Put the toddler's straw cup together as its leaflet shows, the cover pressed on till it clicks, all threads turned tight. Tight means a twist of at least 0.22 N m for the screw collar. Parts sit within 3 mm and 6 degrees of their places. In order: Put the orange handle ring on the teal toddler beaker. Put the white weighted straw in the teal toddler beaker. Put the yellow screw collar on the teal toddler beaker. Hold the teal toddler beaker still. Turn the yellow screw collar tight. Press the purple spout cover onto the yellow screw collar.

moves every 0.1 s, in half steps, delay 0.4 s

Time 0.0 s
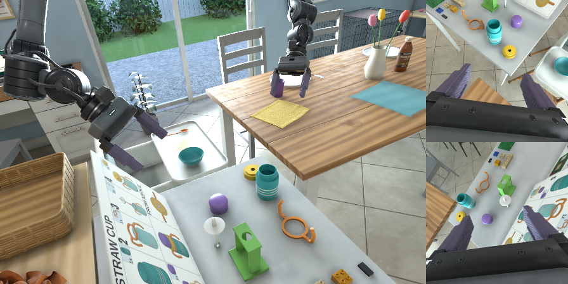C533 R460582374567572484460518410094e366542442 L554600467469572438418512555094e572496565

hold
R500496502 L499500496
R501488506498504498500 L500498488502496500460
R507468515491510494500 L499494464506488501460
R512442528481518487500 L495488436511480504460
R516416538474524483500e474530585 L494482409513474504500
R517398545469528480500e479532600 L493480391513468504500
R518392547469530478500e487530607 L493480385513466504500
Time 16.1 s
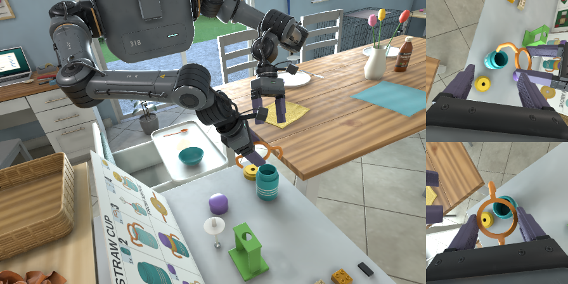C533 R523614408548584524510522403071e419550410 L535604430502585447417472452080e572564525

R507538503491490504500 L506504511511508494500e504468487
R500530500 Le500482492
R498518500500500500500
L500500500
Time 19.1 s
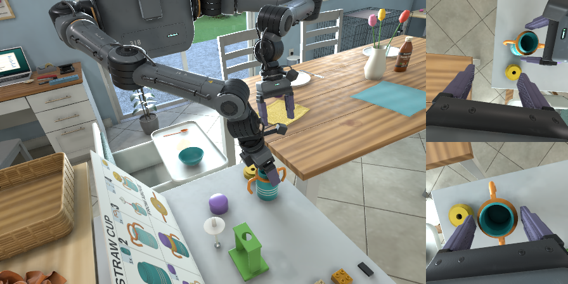C533 R529636410531594514540501408084e441549425 L541608438510595471405500467080e578538515

R422492424499566506463
R414494415496576503500
R411492410496580499500
R409492410497580495500
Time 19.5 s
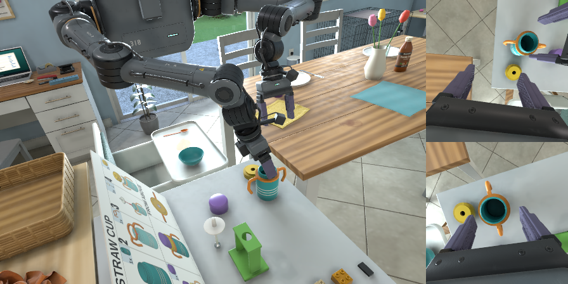C533 R525626406531595509527500404073e434545417 L542607438510595471405500467080e578538515

R411492412496578491500
R418492418494572489500
R434494436496556491500
R456496456496538493500 L500500500
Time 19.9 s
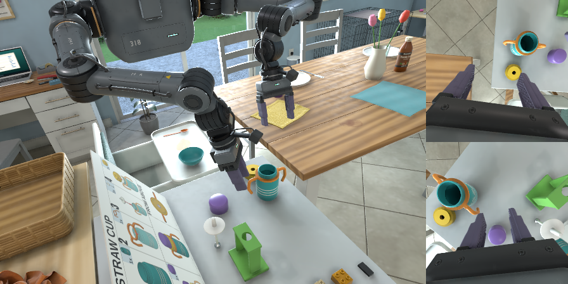C533 R510625390529595492480498402044e416548408 L541607438510595471405500467080e578538515

R477498476497522496500
hold
R500500500
R500500500500500500500
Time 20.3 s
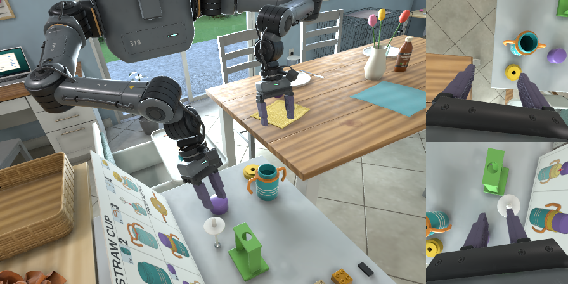C533 R489623371526592472428499431036e399550404 L541608438510595471405500467080e578538515

hold
hold
R502504500
R504510497
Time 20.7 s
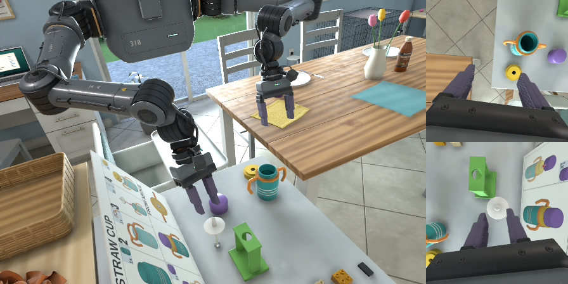C533 R486622367525592468421500439036e397551403 L541608438510595471405500467080e578538515

R507524493
R510534488
R511538485
R509538486
R506528491
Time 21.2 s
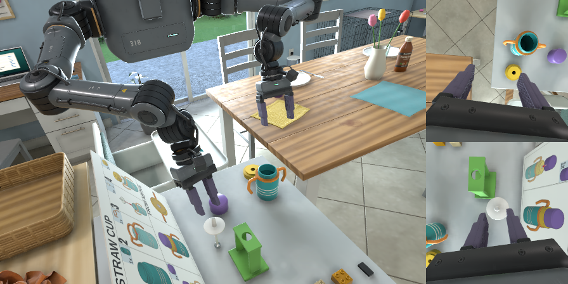C533 R486623367524592468421500439036e398551404 L541608438510595471405500467080e578538515

R503514495
R502504498
hold
hold
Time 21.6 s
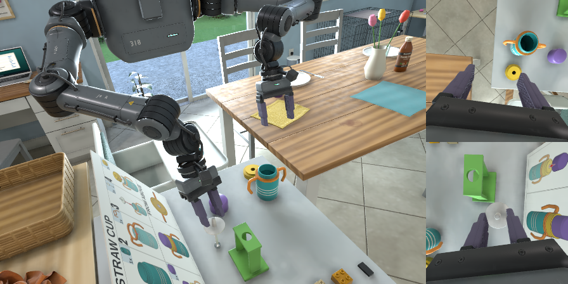C533 R489631364524592469421500439036e401554405 L541608438510595471405500467080e578538515

R500500500500500500464
hold
hold
hold
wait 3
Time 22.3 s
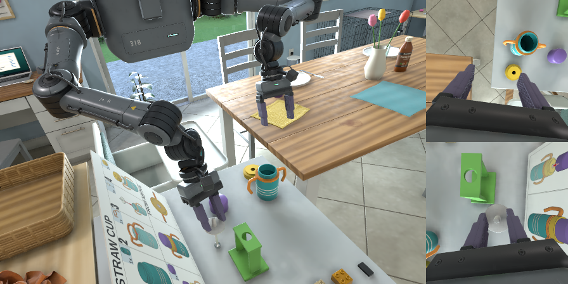C533 R489633364524592468421500439036e402555406 L541608438510595471405500467080e578538515

hold
hold
hold
R500478500
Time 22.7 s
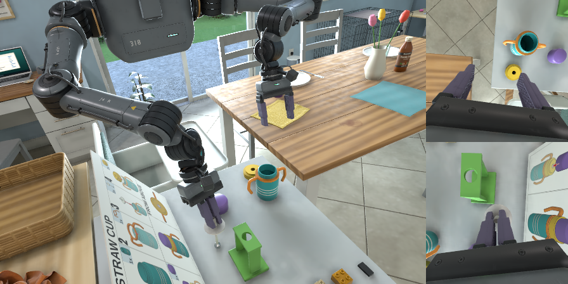C533 R489633364525592468421500439010e402555406 L541608438510595471405500467080e578538515

R500454500
R505430505500498500500
R513418516500494500500
R534434538500486502500
R555462560502478502500
R571476580502472502500
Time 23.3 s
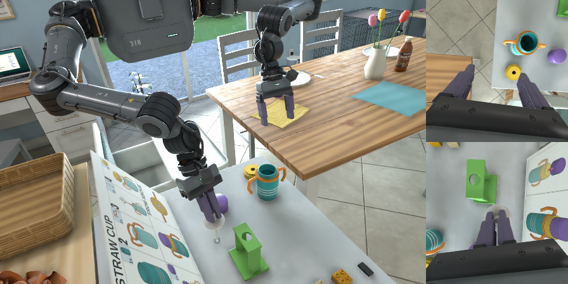C533 R489627364525592468421500438010e401553405 L541608438510595471405500467080e578538515

R577474589500468502500
R580474592500466502500
R582474592502466500500
R579472590502466498500
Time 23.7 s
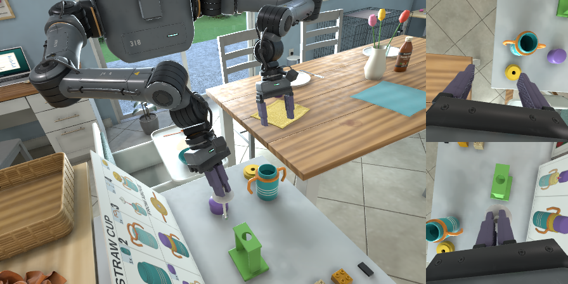C533 R498614374528592472430500429010e405547404 L541608438510595471405500467080e578538515

R577474589500466498500
R564478575500472498500
R550482557500480498500
R529492533500488498500
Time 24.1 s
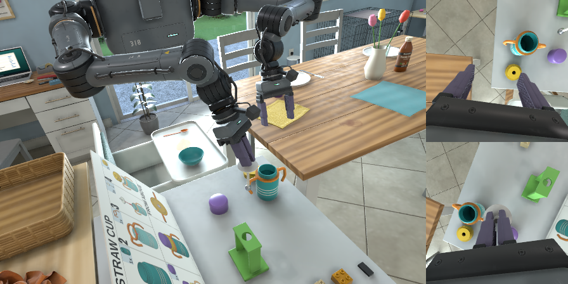C533 R516608394534592481450500413010e418544408 L541608438510595471405500467080e578538515

R513500516500494498500
hold
hold
hold
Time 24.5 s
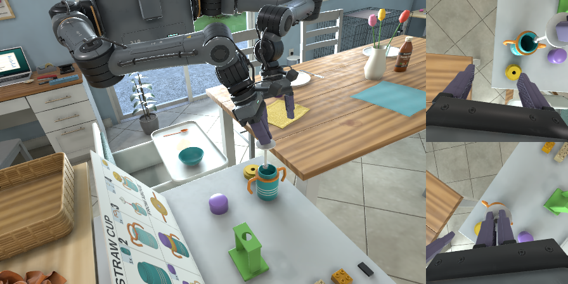C533 R528604408538592487466500406010e429541413 L541608438510595471405500467080e578538515

R500514500e503514504
R500534500
R500568500
R500592500500500502500
R500588500
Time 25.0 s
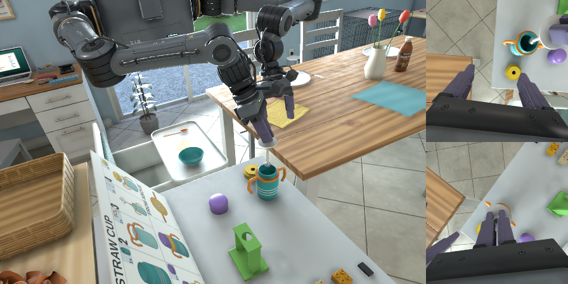C533 R530604410539591488469500405010e430541414 L541608438510595471405500467080e578538515

R500566500
R498544498
R498524500
R500512500
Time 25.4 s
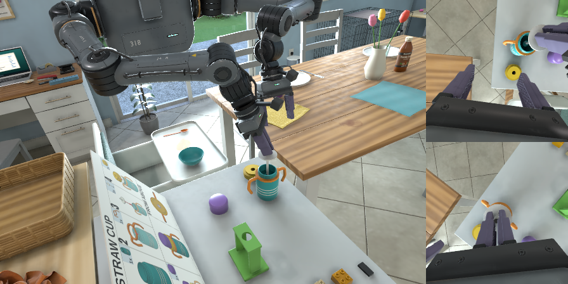C533 R530615410538592488469500405010e430548416 L541607438510595471405500467080e578539515

R502506500500500500522
R500504500
hold
hold
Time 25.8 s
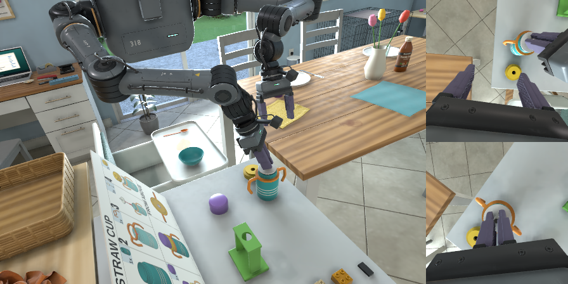C533 R530628410538592488469500405010e430553418 L541608438510595471405500467080e578538515

hold
hold
hold
hold
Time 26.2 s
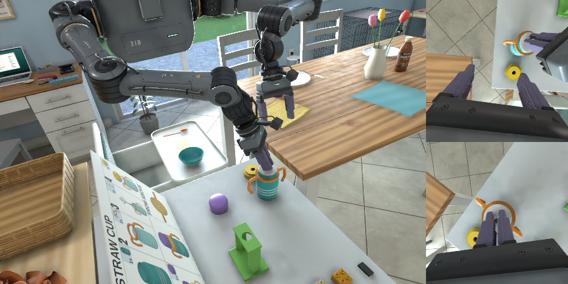C533 R530629410538592488469500405010e430554418 L541607438510595471405500467080e578538515

hold
hold
hold
hold
R500486500 L500500500500500500508
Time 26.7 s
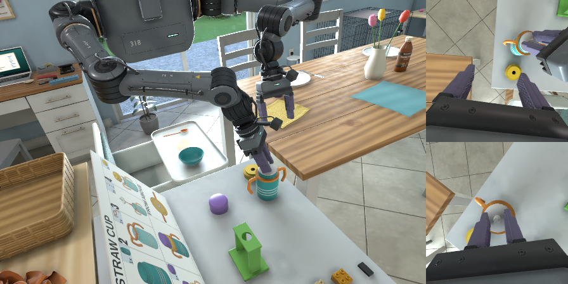C533 R530630410538592488469500405028e430554418 L541608438510595471405500467080e578539515

R500470500
R494454499498502498500 L498502498
R480450502497506495540 L494510499502494502500e500492492
R453470509491512485540 L481534498506480509500e495488475
R427492515485518478540 L466556495509464515500e487494454
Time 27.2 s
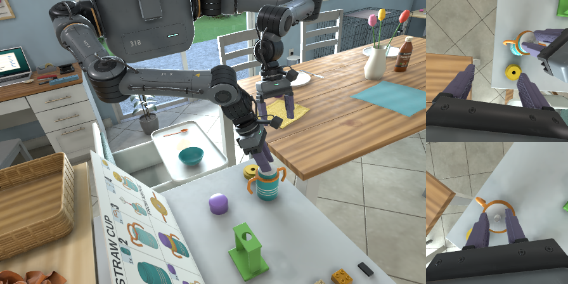C533 R530628410538592488469500405032e430553418 L541608438510595471405500467080e578539515

R404506519482524471540 L450582494514448518500e478496431
R394506521481526465540 L445596493518438519500e469498418
R400506522483524467533 L452590493518442517500e465516427
R416504521486520472500 L456578495515448511500
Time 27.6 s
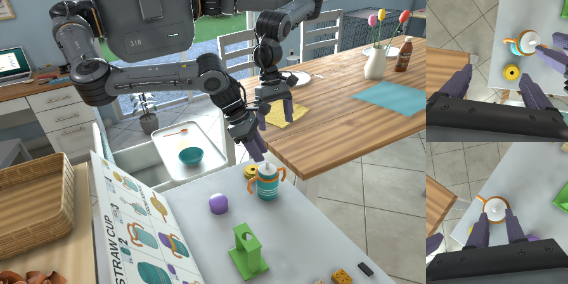C533 R523619411544588480463498407032e422552412 L539613438509596475410497457088e578537512

R430504518489516476500e424476485 L460570496514452509500
R442504514490512480500e455450478 L464560495514458507500
R455502507493510483500 L473548495511468506500
R474502503496506491500 L487528498507482503500
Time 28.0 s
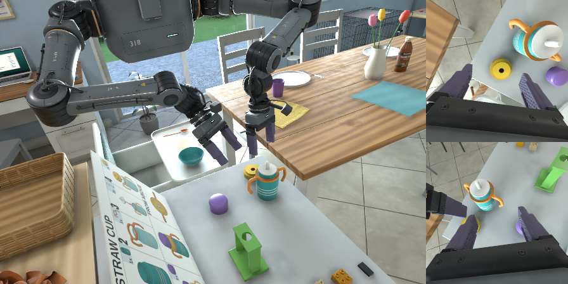C533 R501620415557572460446497416080e394561407 L528632436504599490436495423088e571538497

R492500502 L498510500
L500500500
hold
hold
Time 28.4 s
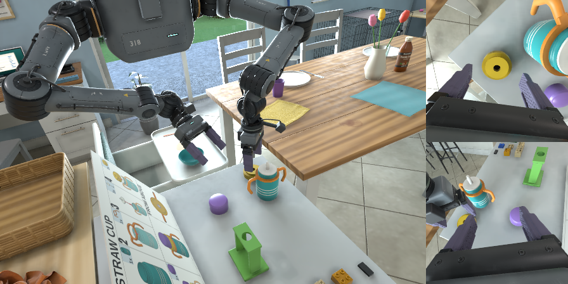C533 R489621418562561451438500421080e383553403 L521644435500600500461500408088e564547488

hold
L502504500
L502510500
L500526500
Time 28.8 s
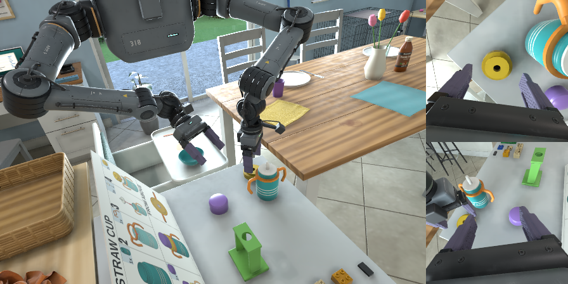C533 R489621418563560450438500421080e384552403 L520645435500600500462500408088e563548487

L498538500
L498544500
L500542502
L500530500
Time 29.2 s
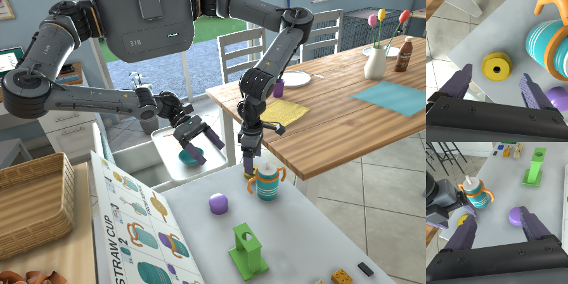C533 R489621418563560450438500421080e384552403 L521646435500600500462500408088e563549487

L500516500498498500500
hold
L502500500500500500500
hold
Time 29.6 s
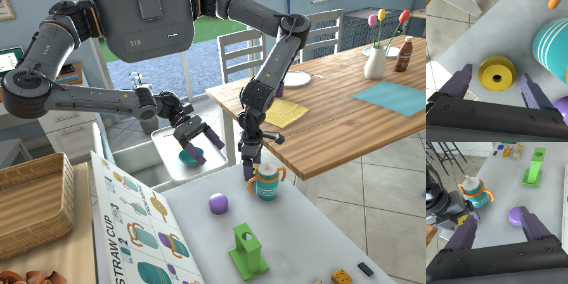C533 R489621418563560450438500421080e384552403 L520656436500600501462501408088e561553487

L500500498500500500460
L500500500500500500460
L500500500500500500460
hold
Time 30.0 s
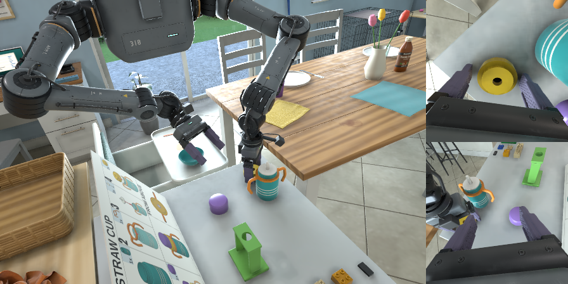C533 R489621418563560450438500421080e384552403 L521657435500600500462500407088e561554487

hold
L500500500500500500460
L500500500500500500460
L500500500500500500490
L500500500500500500490
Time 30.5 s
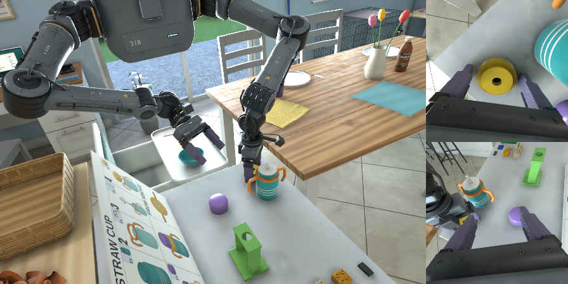C533 R489621418563560450438500421080e384552403 L521657435500600500462500407079e561554487

L500500500500500500490
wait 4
L500482500
L500460500
L502428498500496500500e514458497
L501406496500488500500e517434495
L504416489500468500500e509428486
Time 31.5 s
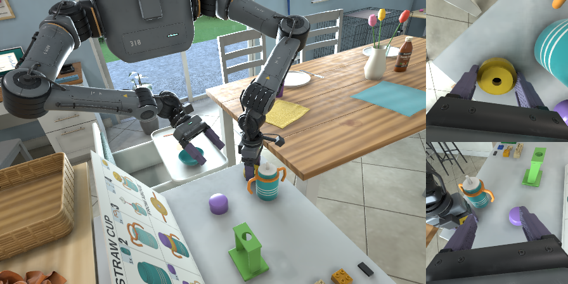C533 R489621418563560450438500421080e384552403 L520657435500600500462500407067e561554487

L506442480502446500500e501450485
L509458472502426502500e495460483
L509462465500412500500e489456478
R508504498500504498500 L513462463500406500500e490460482
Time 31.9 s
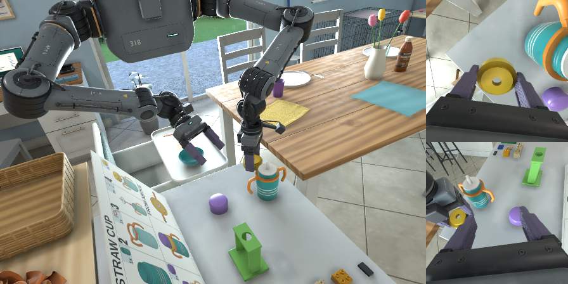C533 R489621418563560450438500421080e384552403 L521642435500600499466499406067e564545487

R518510500497508496500 L513462465500404500500e488460480
R541524502491518494500 L514462467500406500500e489466484
R568538503486526491500 L513460463500406500500e486454480
R587550505481534487500 L515462464500404500500e484458481
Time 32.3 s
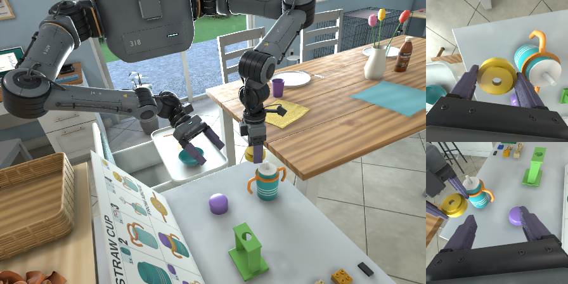C533 R489621418563560450438500421080e384551403 L522633430500600500510500400067e563535483

R595552505479538486500 L515460462500404500500e482462483
R595550507478538484500 L512464467500408500500e485472487
R585548507478534484500 L510468469500414500500e483476485
R567534507483526485500 L509474472500426500500e485480487
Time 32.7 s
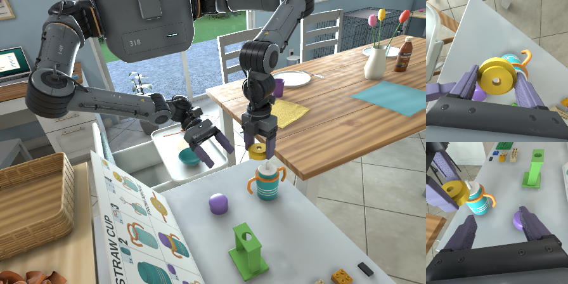C533 R498626418558554439429498430080e401555405 L525623421500600500579500439067e560526479

R546524505488518490500 L507490476500442500500
R523514502495510495500 L501520485500466500500
R506506501 L499544494498486500500
L500538498
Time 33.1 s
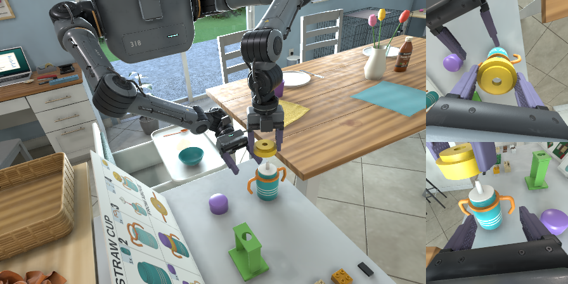C533 R518637419544536418412498452080e430567425 L528615414500600500600500504067e556519475

L500520500
L502506500500500500500
hold
hold
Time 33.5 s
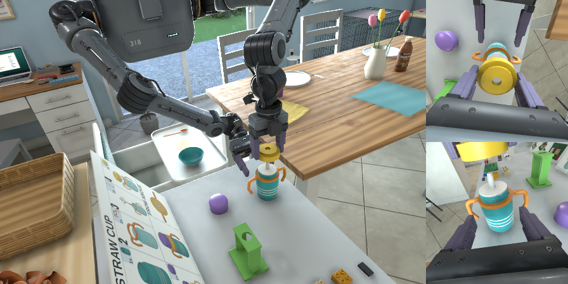C533 R525640420538530412408500460080e438572436 L529618410500600500594500533067e555522473

R501500496 L498504500
R504502491498500500500 L498510502
R507506482 L500516502
R511508475 L500522502
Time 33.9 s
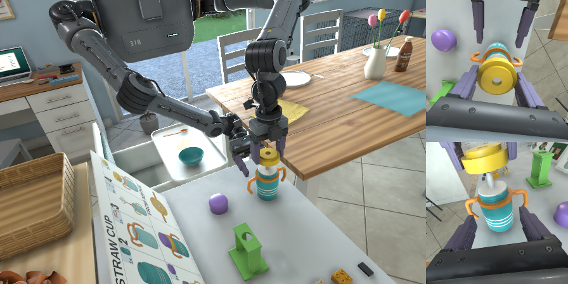C533 R525640420538530412408500460080e437572436 L529621410500600500594500533067e555524473

R517512462 L500528500
R519516453 L500532500
R516514460 L500528500
R513508473 L500520500
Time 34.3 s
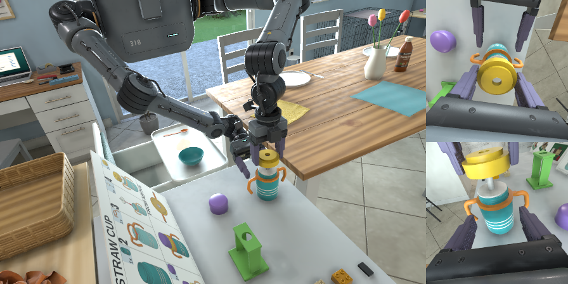C533 R525641418538529412408500460080e438573436 L529622410500600500594500533067e554525473

R507504486 L500512500
R501502496500500500460 L500510500
R500502500500500500460 L500508500
R500500500500500500460 L500508502e497494496
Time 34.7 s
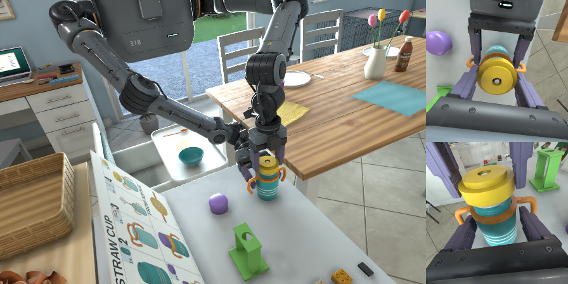C533 R529644409538529412408500460080e438574439 L529629410500600500594500533067e554529472

Le499498496
R500500500500500500460 L500502498
R500500500500500500490
R500500500500500500490
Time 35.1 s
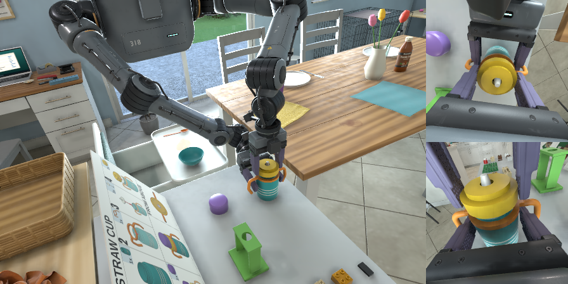C533 R530645407538529412408500460080e439575440 L529632410500600500594500533067e553530472

R500500500500500500490
hold
hold
hold
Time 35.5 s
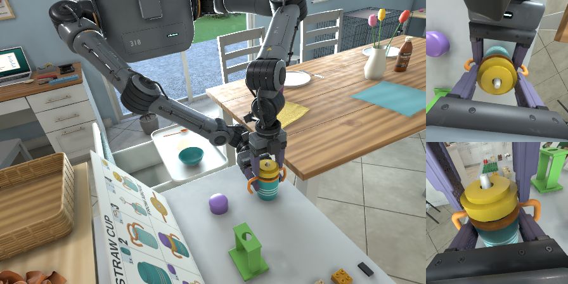C533 R530645407538529412408500460070e439575440 L529632411500600500594500533067e553530472

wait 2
L500502500500522500500
L500502500500546500500
L500502500500574500500e494478491
L500502500500594500500
L500502500500602500500
L500502500500604500500
L500502500500604500500
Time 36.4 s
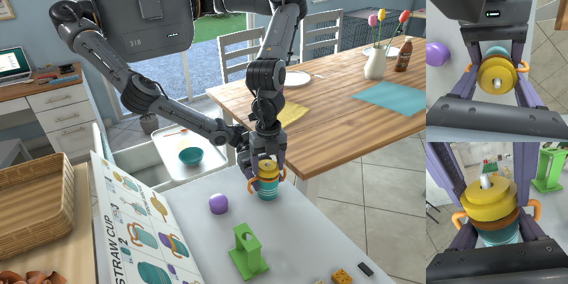C533 R530645407538529412408500460070e439575440 L529632411500600500599500510067e553529471

L500502500500604500500e493492495
L500502500500604500500e498502498
L500502500500604500500e500506500
L500502498500604500500
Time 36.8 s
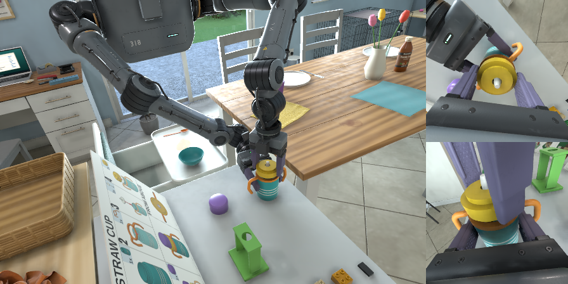C533 R530645407538529412408500460070e439575440 L529632410500600500584500445067e551524470

L500502498500604500500e495500497
L500502498500604500500e504504501
R498500502500500500500 L500502498500604500500e504506501
L500502498500604500500e502502500
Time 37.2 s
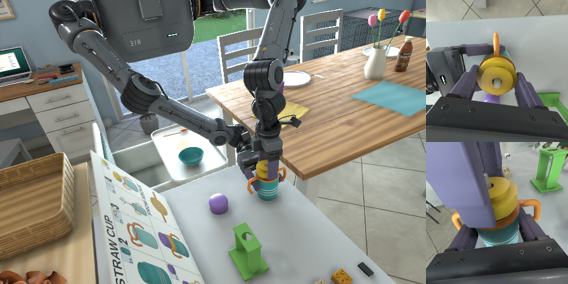C533 R530645407538529412408500460070e439575440 L529633410500600500510500400067e550523469

L500500498500604500500e502498500
L500500500500604500500
L500500500500604500500e498498498
L500500498500604500500e507508503
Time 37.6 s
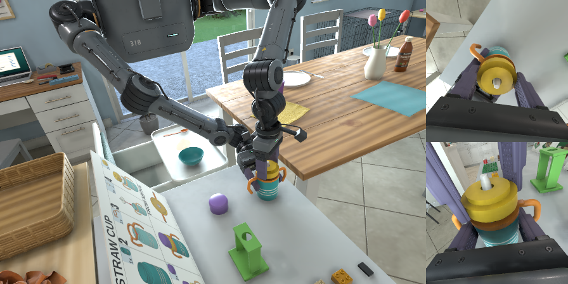C533 R530644407538529412408500460070e439575440 L529633410500600501436501423067e550523469

L500500498500600500500
R500500500 L500500498498574500500e500494500
L500500498498548500500e505502503
L500500500500536500500e505510503
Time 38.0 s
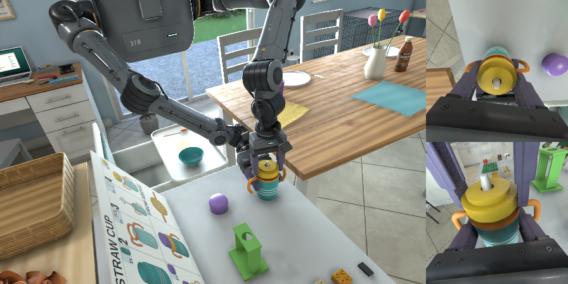C533 R530644407538529412408500460070e439575440 L529633410500600501400500492067e549522469

L500500500500534500500
L500500500500534500500
L500500500500540500500
L500500500500564500500e498498498
